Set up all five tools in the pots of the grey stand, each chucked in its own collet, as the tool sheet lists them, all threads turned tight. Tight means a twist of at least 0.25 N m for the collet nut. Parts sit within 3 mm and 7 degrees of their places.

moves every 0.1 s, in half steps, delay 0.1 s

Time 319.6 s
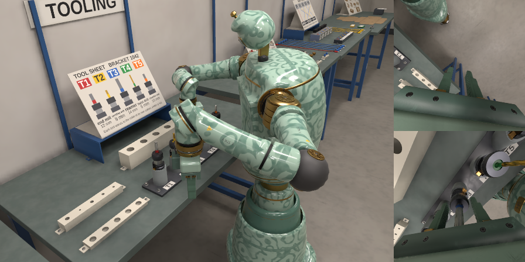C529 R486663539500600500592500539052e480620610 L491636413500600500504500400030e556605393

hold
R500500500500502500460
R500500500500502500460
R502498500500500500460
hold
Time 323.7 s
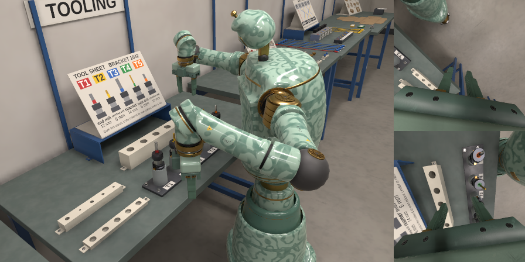C529 R484630570500600500585500447058e491604636 L491636413500600500504500400030e557605393

hold
hold
hold
hold
hold
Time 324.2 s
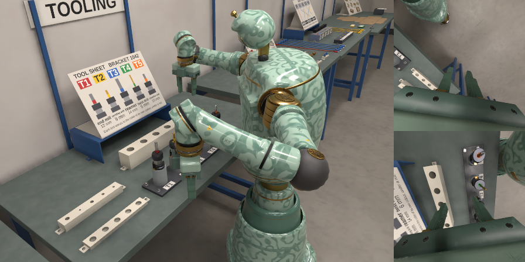C529 R484630571500600500585500447058e491604636 L491636413500600500504500400030e557605393

hold
hold
hold
hold
hold
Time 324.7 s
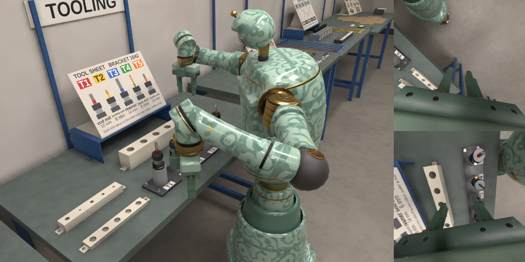C529 R484630571500600500585500447058e491604636 L491636413500600500504500400030e557605393

done
